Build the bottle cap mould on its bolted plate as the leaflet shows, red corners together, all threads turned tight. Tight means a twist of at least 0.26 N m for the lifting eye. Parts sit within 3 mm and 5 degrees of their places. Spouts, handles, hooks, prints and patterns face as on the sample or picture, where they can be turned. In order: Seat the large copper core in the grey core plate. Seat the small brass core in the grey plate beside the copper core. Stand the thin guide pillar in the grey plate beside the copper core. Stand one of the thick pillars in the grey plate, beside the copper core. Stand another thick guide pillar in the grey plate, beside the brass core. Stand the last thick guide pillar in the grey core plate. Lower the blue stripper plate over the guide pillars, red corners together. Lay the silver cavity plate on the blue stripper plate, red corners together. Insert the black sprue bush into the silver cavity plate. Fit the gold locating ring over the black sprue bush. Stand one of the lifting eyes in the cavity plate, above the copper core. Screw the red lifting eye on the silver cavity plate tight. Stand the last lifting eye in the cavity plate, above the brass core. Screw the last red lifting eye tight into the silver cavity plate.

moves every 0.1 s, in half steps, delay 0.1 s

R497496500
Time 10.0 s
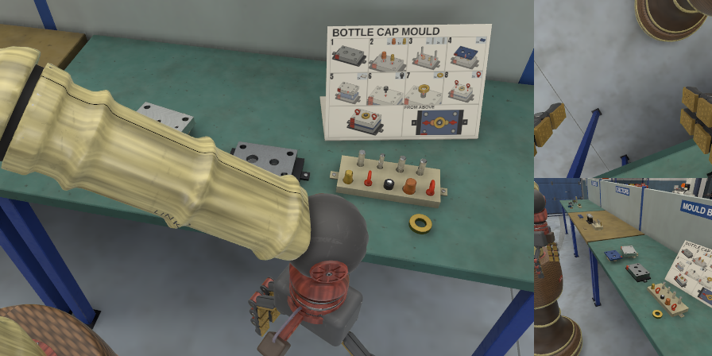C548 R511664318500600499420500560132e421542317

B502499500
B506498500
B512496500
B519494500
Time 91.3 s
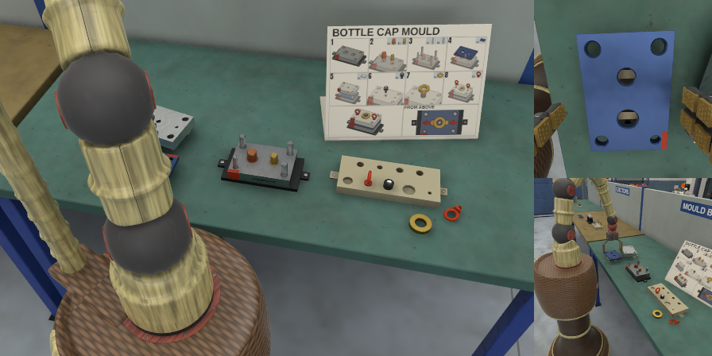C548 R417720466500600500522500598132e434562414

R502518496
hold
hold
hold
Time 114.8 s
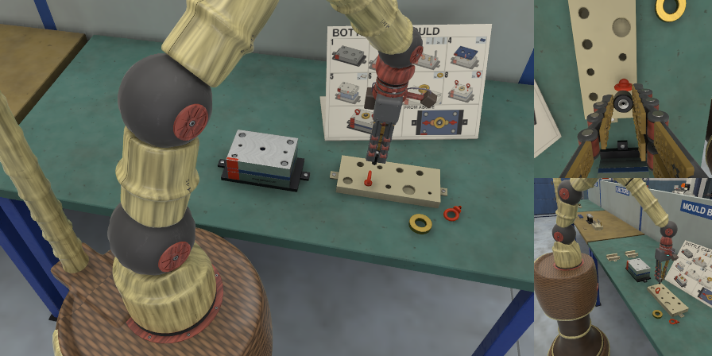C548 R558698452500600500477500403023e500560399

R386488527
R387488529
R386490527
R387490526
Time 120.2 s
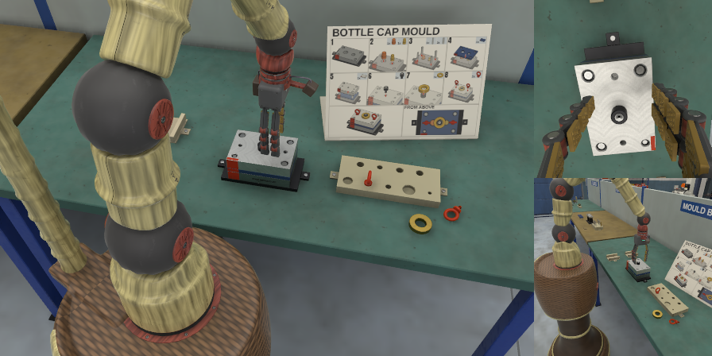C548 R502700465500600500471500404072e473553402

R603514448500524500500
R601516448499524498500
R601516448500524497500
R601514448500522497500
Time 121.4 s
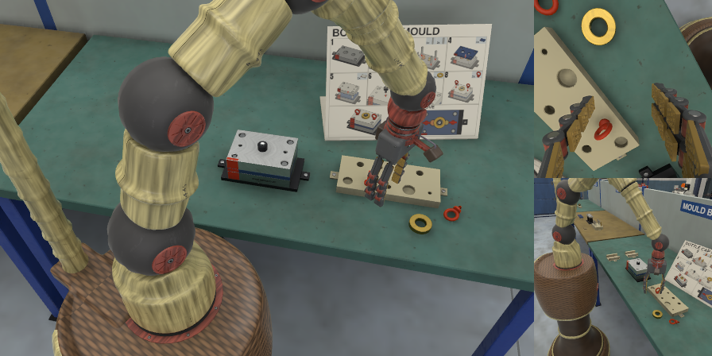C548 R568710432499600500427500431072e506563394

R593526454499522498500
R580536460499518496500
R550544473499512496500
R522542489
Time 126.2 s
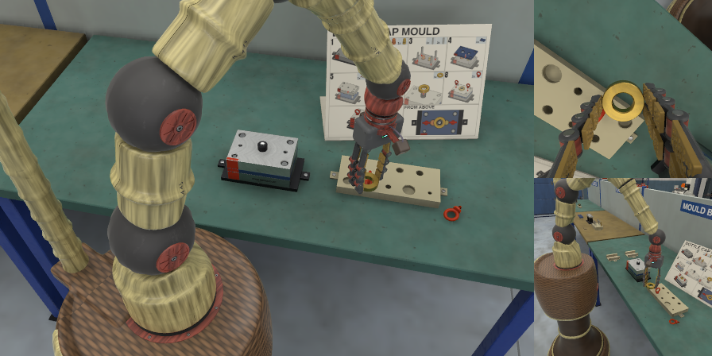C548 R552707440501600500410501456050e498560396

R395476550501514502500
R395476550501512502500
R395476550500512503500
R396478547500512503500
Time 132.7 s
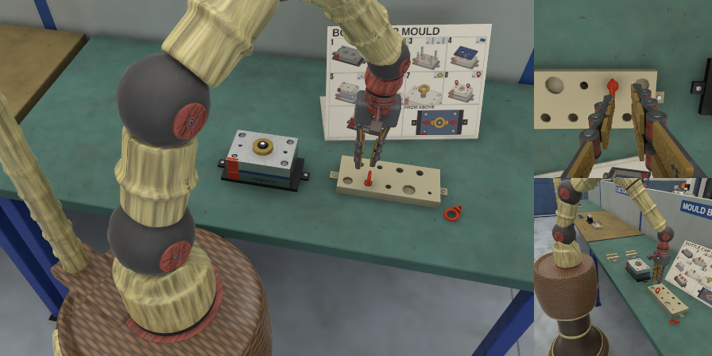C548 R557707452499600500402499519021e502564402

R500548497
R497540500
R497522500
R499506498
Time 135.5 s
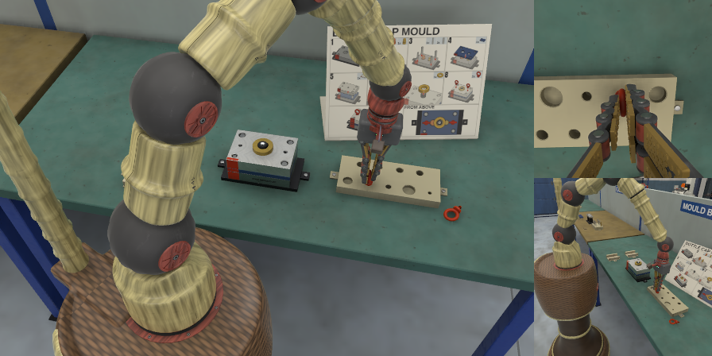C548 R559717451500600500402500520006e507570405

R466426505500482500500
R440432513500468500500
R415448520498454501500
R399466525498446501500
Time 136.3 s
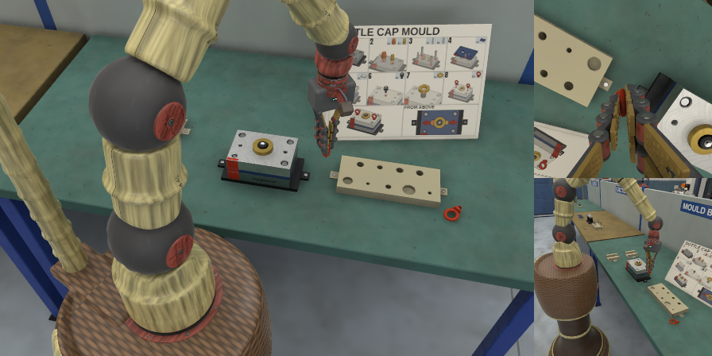C548 R530699459501600499407501463006e486556400

R393476524500440503500
R393476524500438503500
R393476524501440504500
R395476526499440506500
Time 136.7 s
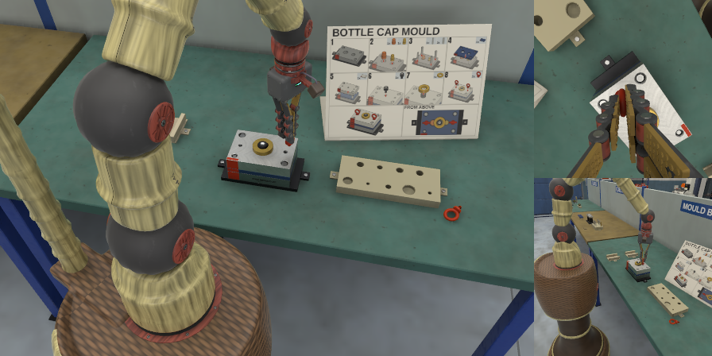C548 R508694465501600498431499428006e475552399

R393478524499440506500
R402492523500444503500
R414512519500452503500
R438530514500464503500
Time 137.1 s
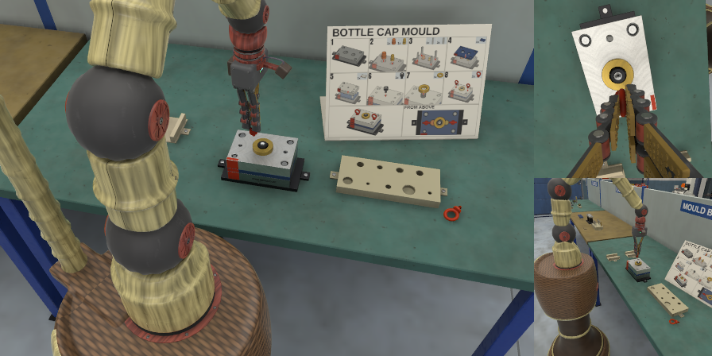C548 R487692471501600497465497406006e466550399

R466540508501480504500
R488534501
R498516497501498502500
R500500497
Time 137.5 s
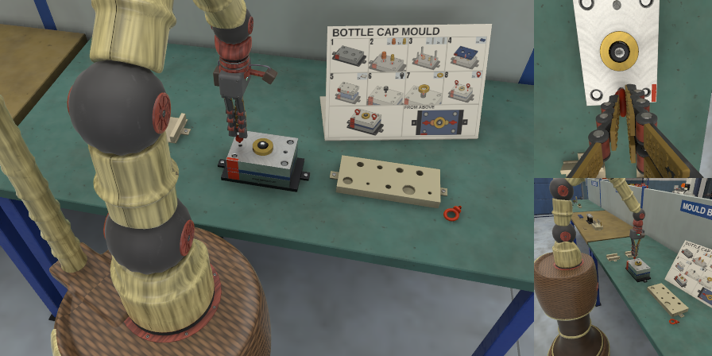C548 R480699473499600497478496403006e464553405

hold
hold
hold
hold
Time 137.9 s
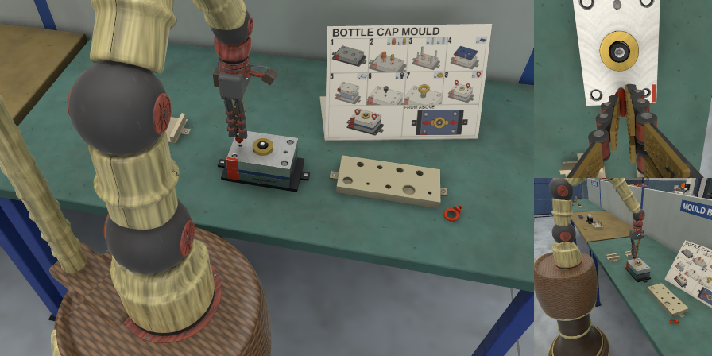C548 R480699472500600497478497402006e464553405

R502496496
R502496496
hold
hold
R500504497
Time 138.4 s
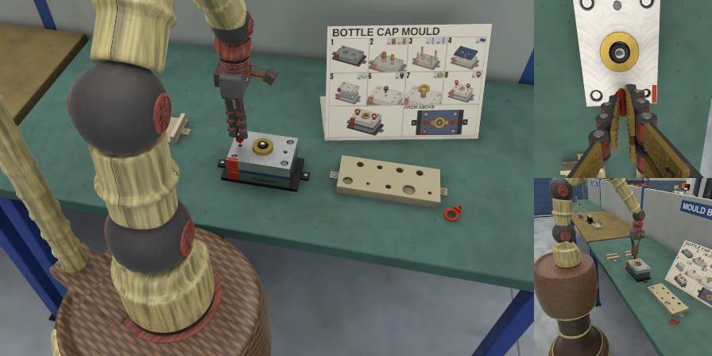C548 R481699472500600497478497403006e464553405

R503510498
R503512498
R500508497500500500500
R499508496
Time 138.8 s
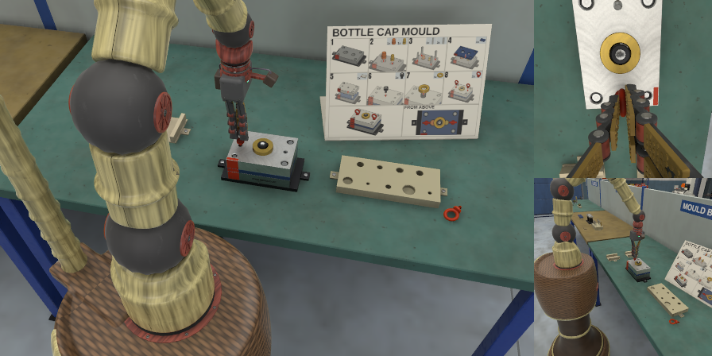C548 R481701473500600497478497403006e464554406

R499508496
hold
hold
R500500497504514499500
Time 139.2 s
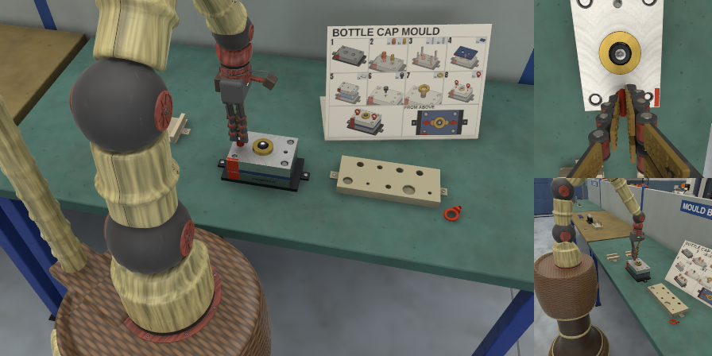C548 R481703472500600496478496403006e465555407

R500500497509532498500
R500500497508564497500
R500500497504594499500
R502500499502610499500
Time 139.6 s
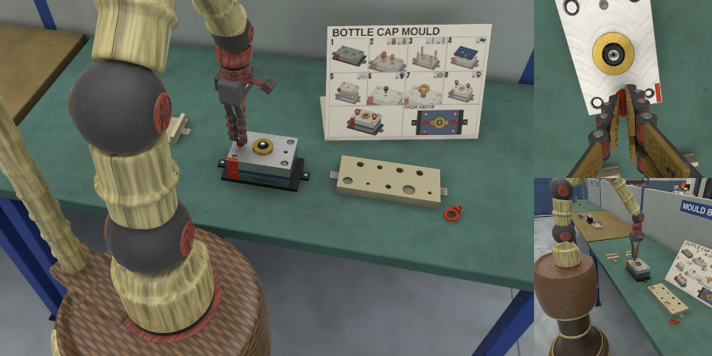C548 R481703472500600499457499410006e464555406

R502500499503612498500
R502500499503612498500
R502500499500614497500
R502500499500614497500
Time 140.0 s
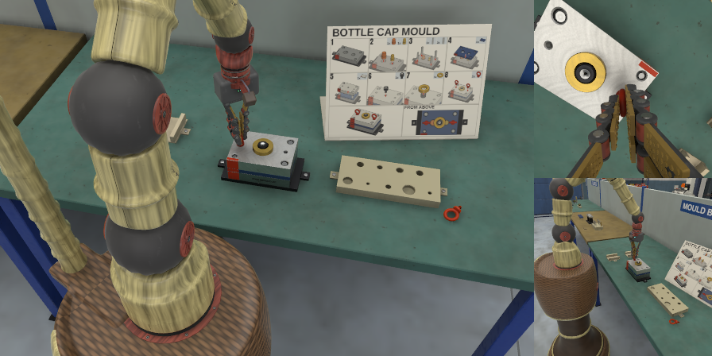C548 R481703472499600499410499457006e465555406

R502500499500614497500
R502500499500614497500
R502500499498614497500
R502498499498612497500
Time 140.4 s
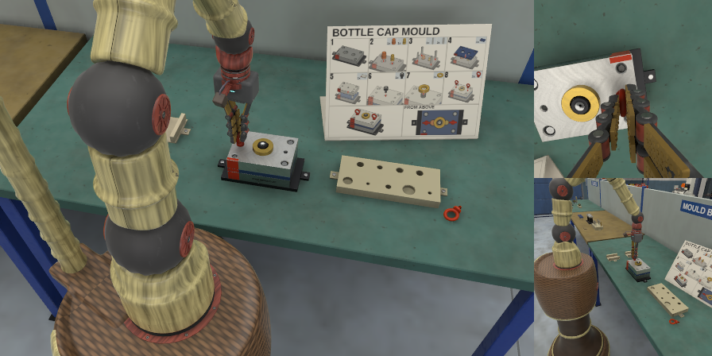C548 R480703472499600501410499544006e465555405

R502498499499612498500
R502498499499614498500
R502498499497614500500
R502498499497614500500
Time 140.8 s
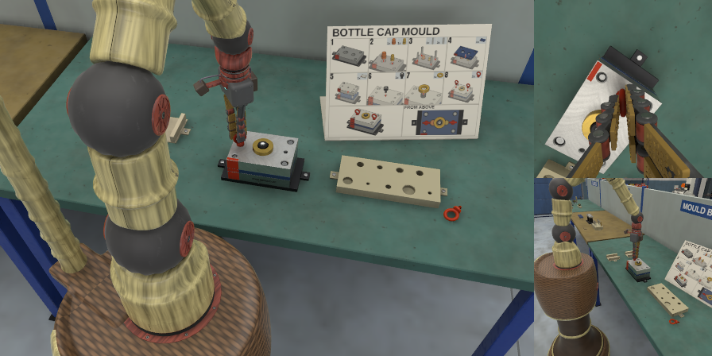C548 R480703472500600501468499595006e464554405

R502498499497612500500
R503498498497612500500
R503498498498614501500
R503498498498614501500
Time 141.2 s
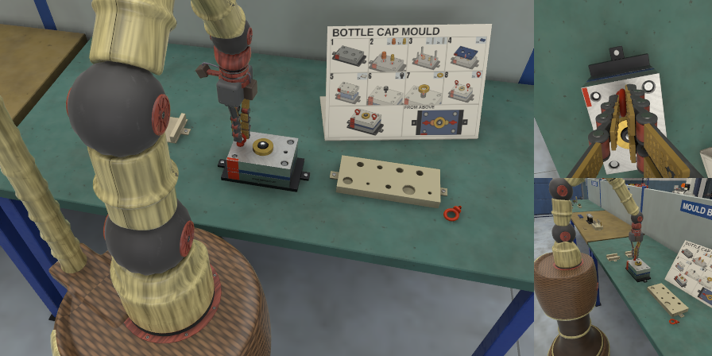C548 R480703473501600501545499589006e464554405

R503498498498614501500
R503498498498614501500
R503498498498606501500
R503496498500568503500
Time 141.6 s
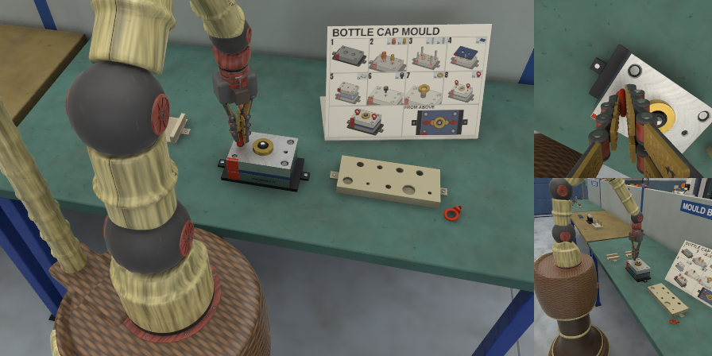C548 R480703473501600501596499529006e464555405

R503496498500528503500
hold
hold
R502498499500500503535
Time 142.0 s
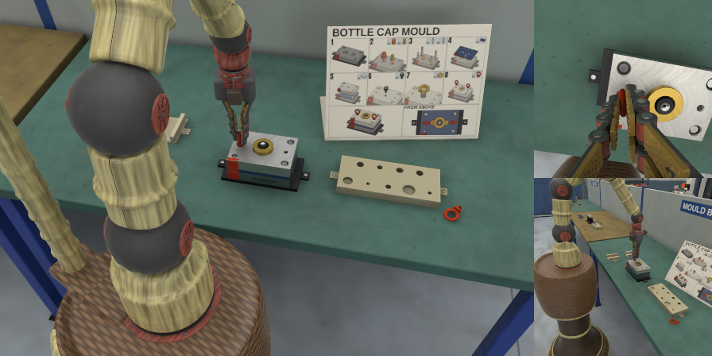C548 R481703473501600500600499499006e464555405

R502498499500498503500
R502498499500492503500
R502498499500480503500
R500496497498444501500
R499494496500406500500
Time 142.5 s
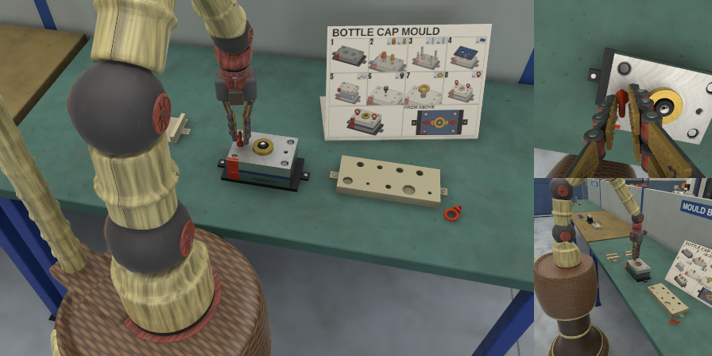C548 R481703473500600500600500506018e464555406

R499494496500386500500
R499496496501384502500
R500496497501384502500
R502498499500384500500
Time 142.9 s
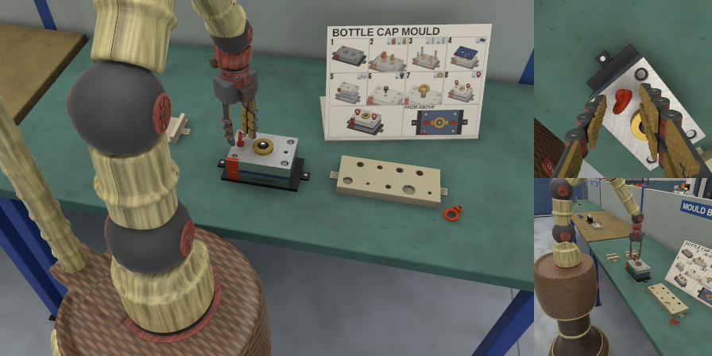C548 R481703473500600500571500571042e464555406

R502496499500382500500
R500496497500382500500
R499496496500382500500
R499498496500384500500
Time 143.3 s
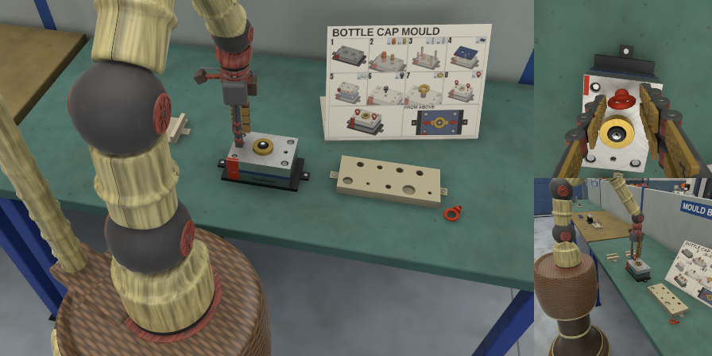C548 R481703473500600500495500600042e464555406

R500498497501384502500
R500496497501384502500
R502496496500382500500
R500496497500382500500
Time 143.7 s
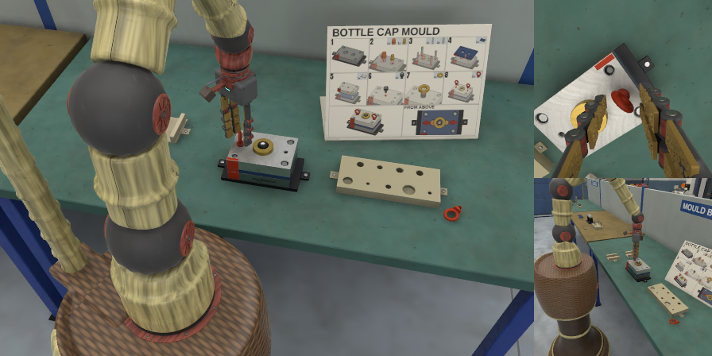C548 R481703473500600500430500572042e464555405

R500498497500382500500
R500496497500384500500
R500496497500384500500
R500496497501384502500
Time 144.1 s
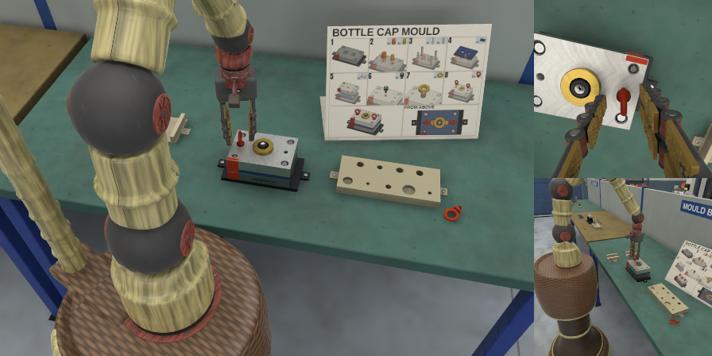C548 R481703473500600500401500486042e464555406

R500498497501382502500
R500498497500382500500
R500496497502384499500
R499496496500384500500
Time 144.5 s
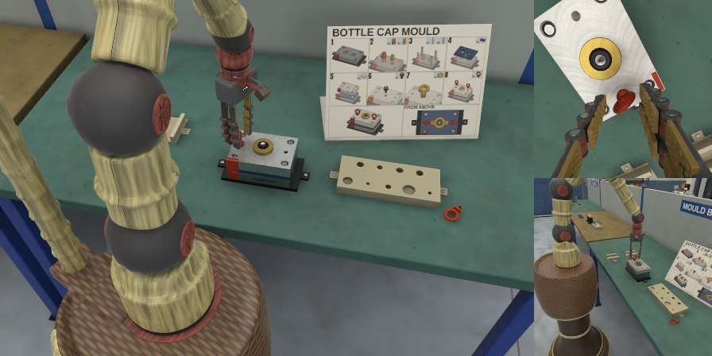C548 R481703473500600500444500417042e464555406

R499496496500384500500
R500496497501382502500
R500496497501382502500
R502496496501384502500
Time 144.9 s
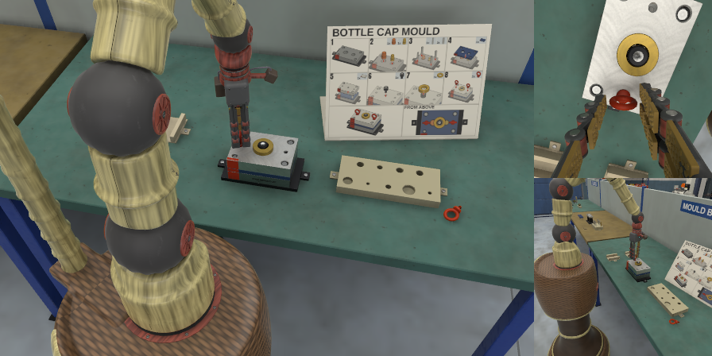C548 R481703473500600500523500403042e464555405

R500498497500384500500
R500498497500390500500
R500498497500428500500
R500496497
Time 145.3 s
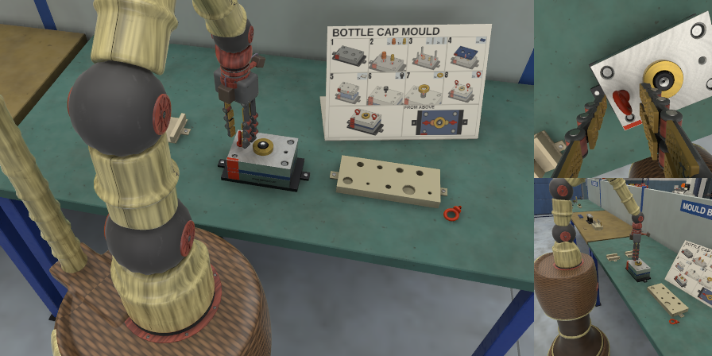C548 R481703473500600499587499450042e464555406

hold
hold
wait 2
R499496496
hold
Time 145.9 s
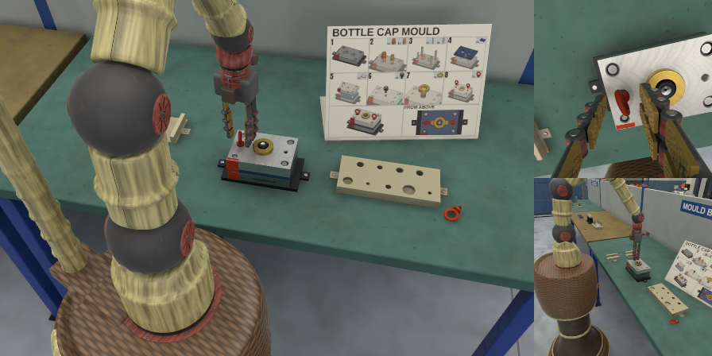C548 R481703473500600499592500461042e464555406

hold
hold
R500498497500500500460
R500498497500500500460
R500496497502502499460
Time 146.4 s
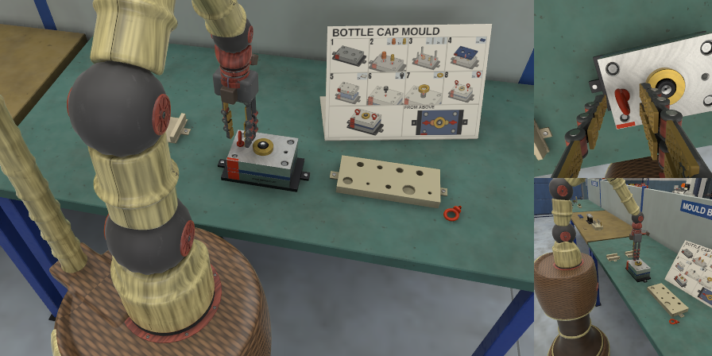C548 R481703472500600499592499461042e464555405

hold
R499496496501508502500
R500498497501518502461
R500498497500556500500
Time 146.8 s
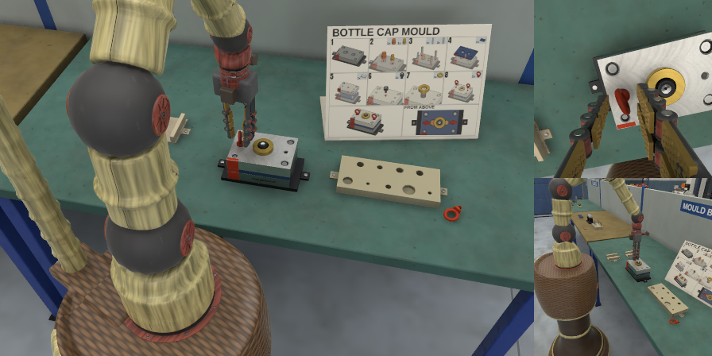C548 R481703472501600500591499460035e464555405

R500498497499592498500
R500496497500612500500
R502496496500618500500
R502496496500618500500
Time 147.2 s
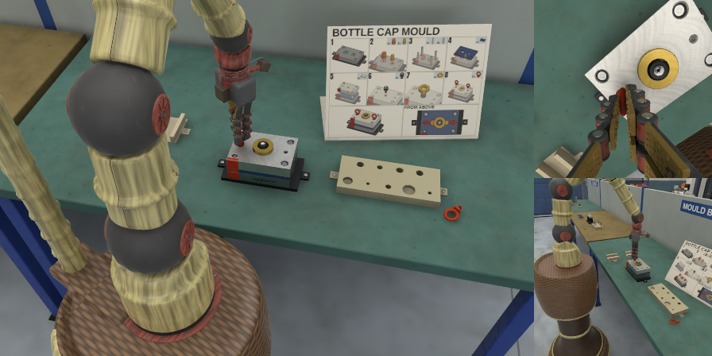C548 R480703472500600500556499417007e464555405

R502496496500618500500
R502496496502618499500
R502496496502618499500
R502496496502618499500
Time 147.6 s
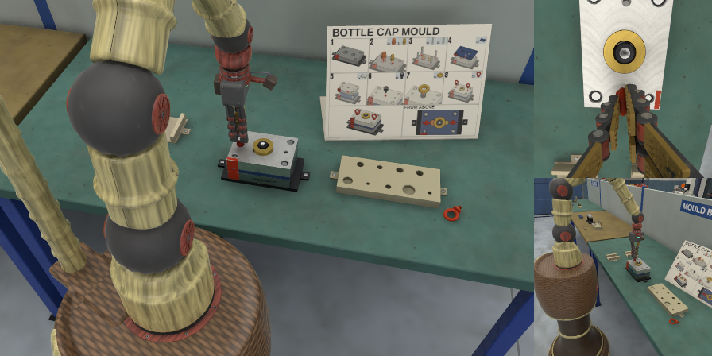C548 R480703472500600499475499403007e464555405

R502496496502618499500
R502496496500618497500
R502496496500618497500
R502496496499616498500
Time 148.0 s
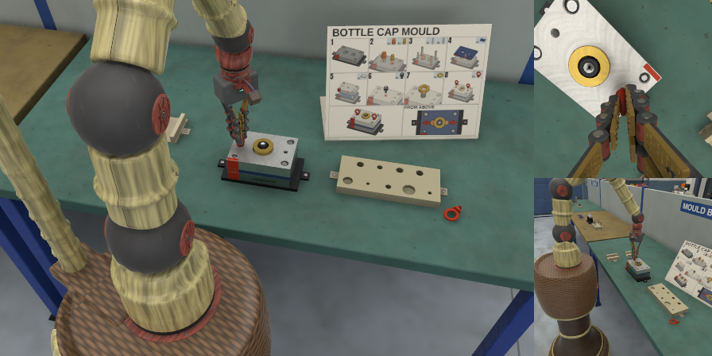C548 R480703473499600500417499444006e464555405

R502496496499616498500
R502496496499618498500
R501496494498618497500
R501496494498618497500
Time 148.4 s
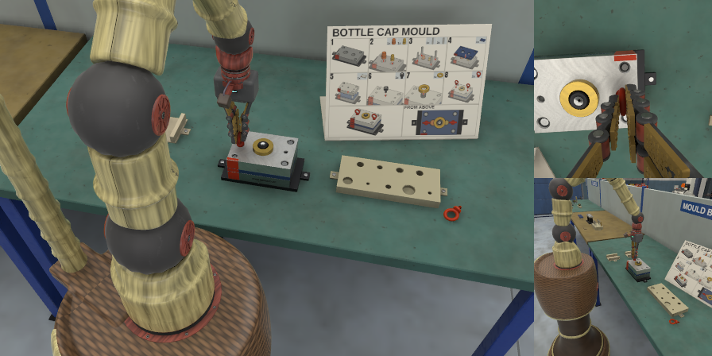C548 R481703473499600501406499534006e464555405

R501496494497618500500
R501496494497618500500
R501496494497616500500
R499496496497616500500
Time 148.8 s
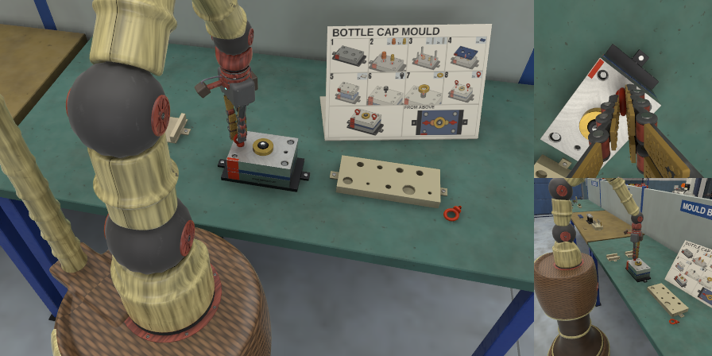C548 R481703473500600501462499593006e464555405

R499496496496618501500
R500498497497618502500
R500498497498618501500
R500498497498618501500
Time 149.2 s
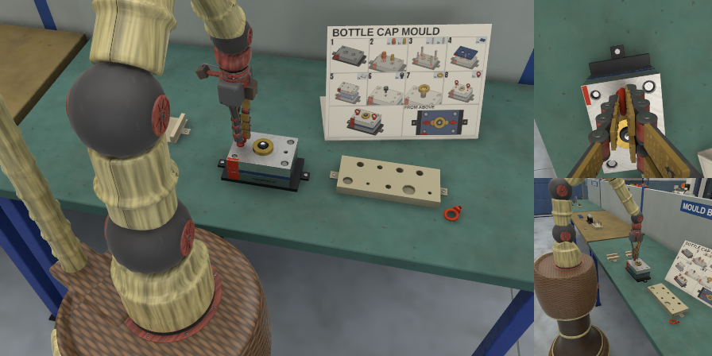C548 R481703472501600501543499590006e464555405

R500498497498618501500
R500498497500618503500
R500498497500610503500
R500498497500572503500
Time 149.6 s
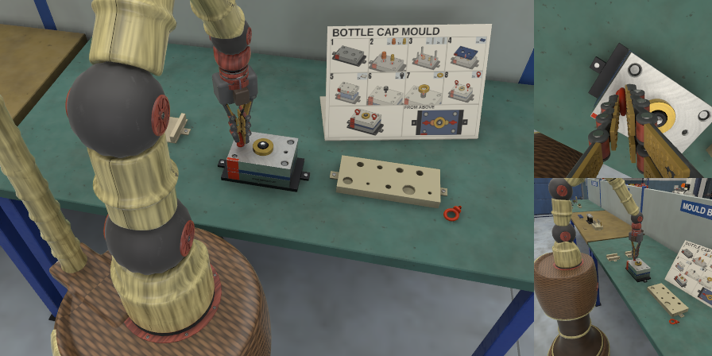C548 R481703472501600500596499529006e464555405

hold
hold
hold
R500498497500500503535
R500498497500498503500
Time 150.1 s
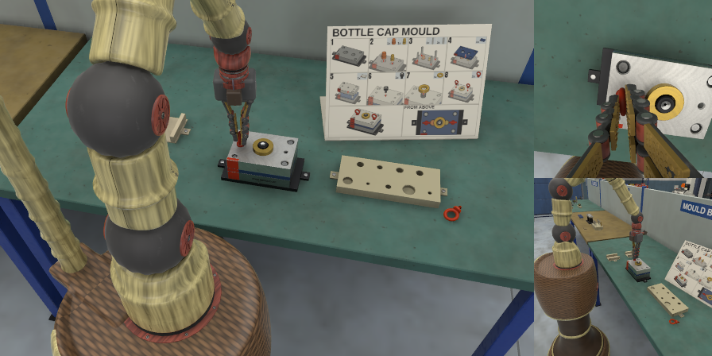C548 R481703472501600500600499497006e464555405

R500498497500492503500
R500498497500478503500
R500496497501444502500
R500494497501408502500
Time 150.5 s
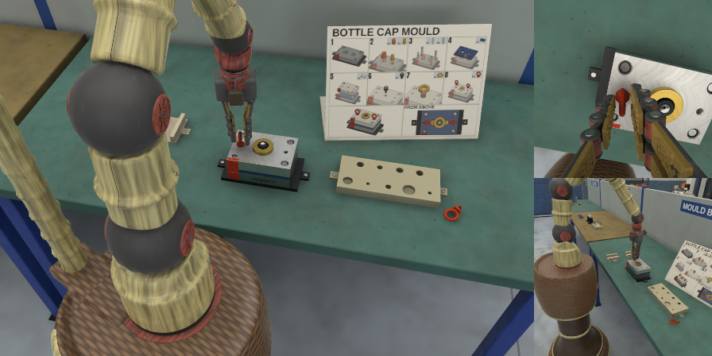C548 R481704472500600500600500509023e464555406

R499496496500388500500
R500496497500382500500
R500498497500382500500
R500496497500382500500
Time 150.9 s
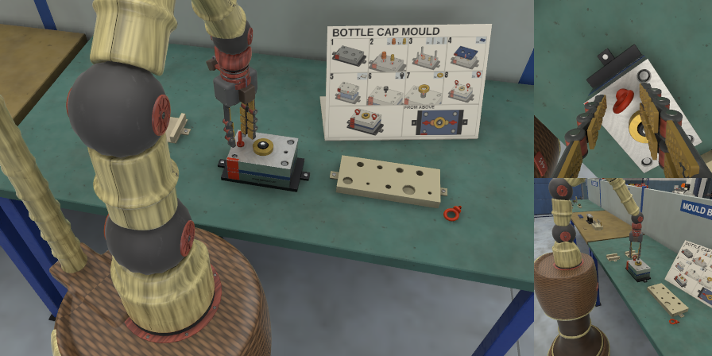C548 R481703472500600500564500577042e464555405

R500496497500382500500
R500496497501382502500
R500496497501384502500
R500498497500384500500
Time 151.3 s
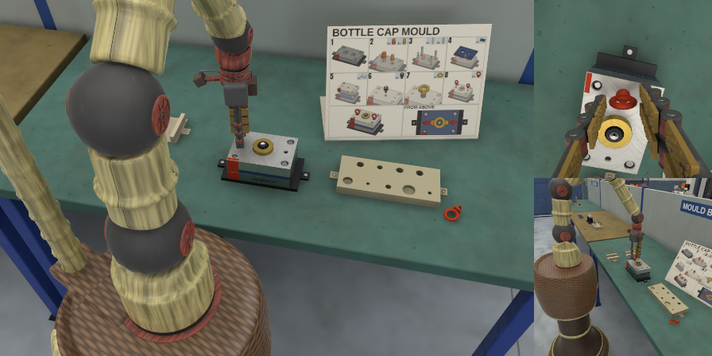C548 R481703472500600500486500599042e464555405

R500496497500382500500
R500496497500382500500
R500496497500382500500
R500498497500384500500
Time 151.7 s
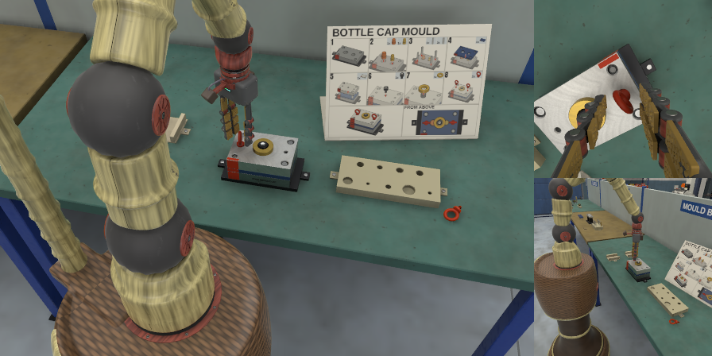C548 R481703472500600500424500565042e464555405

R500498497500384500500
R500496497500382500500
R500496497501382502500
R500496497501384502500
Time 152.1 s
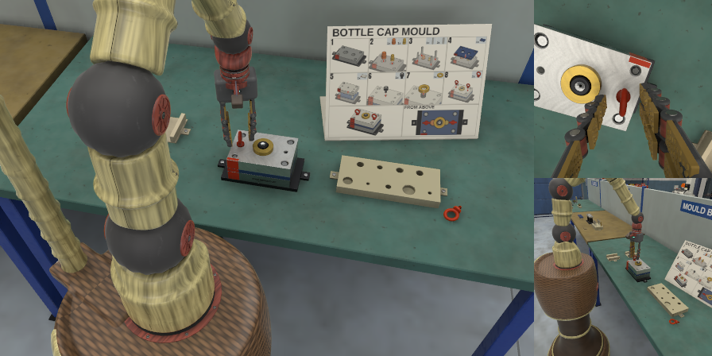C548 R481703472500600500401500487042e464555405

R500496497500384500500
R500496497500382500500
R500496497500382500500
R500498497501382502500
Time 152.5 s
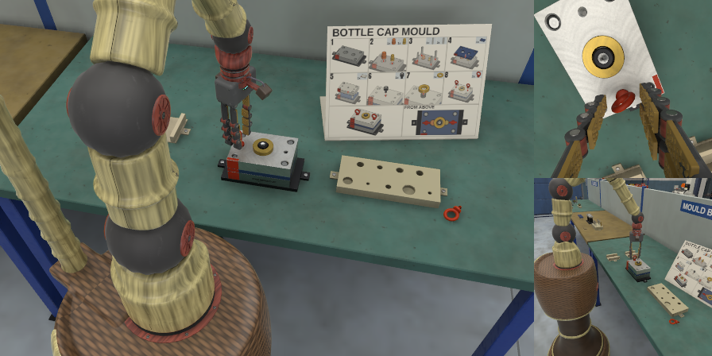C548 R481703472500600499452500412042e464555405

R500496497501384502500
R500496497502384499500
R500496497502382499500
R499498496500382500500
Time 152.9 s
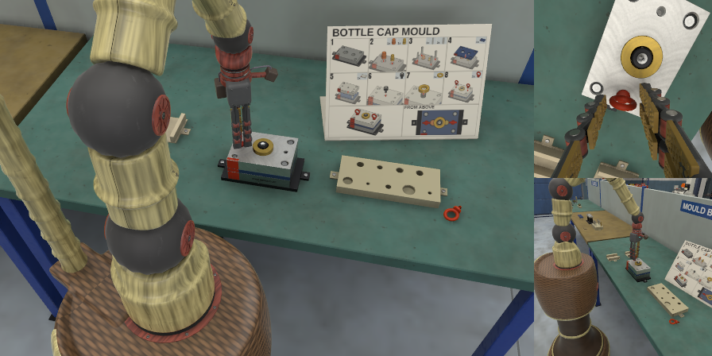C548 R481703472501600500532500405042e464555405

R500498497501384502500
R500496497501390502500
R500496497500428500500
hold
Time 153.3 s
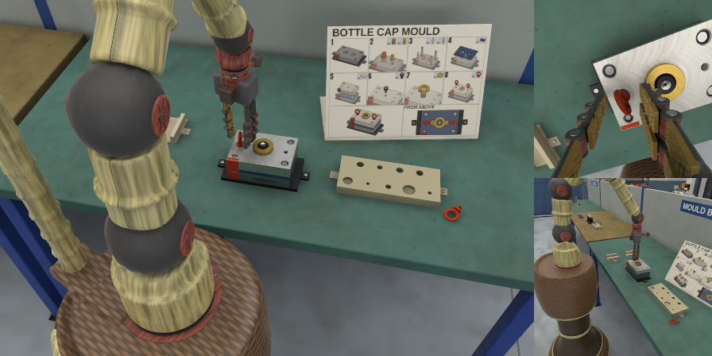C548 R481703472500600500590500456042e464555405

R500496497500496500500
hold
hold
R500498497500502500460
R500498497500502500460
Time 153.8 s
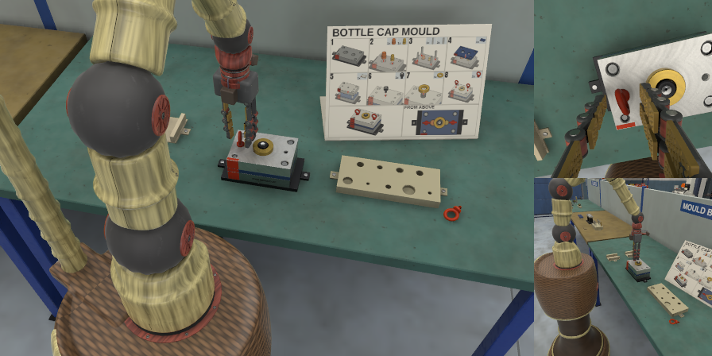C548 R481703472500600500592500461042e464555405

R500498497500502500460
hold
R499496496500508500464
R499496496500520500500
